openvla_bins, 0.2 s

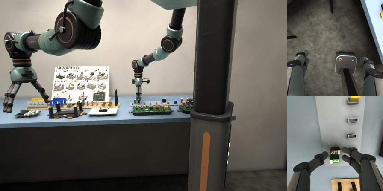R -36 14 1276, 1 98 22, 5 22 -97, 34, tips 0 -26 146, 12 25 146, -12 25 146. L -457 34 701, 1 98 21, 49 -19 85, 126, tips 0 75 145, 12 -74 147, -12 -74 147. Base. Camera 334, -1 -98 -21

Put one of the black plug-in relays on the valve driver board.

128 134 130 128 128 128 66 128 130 128 128 127 128 128 127 128 128 128 128 128 128 128 255 128 128 128 128 128 128 128 128 128 128 128 128
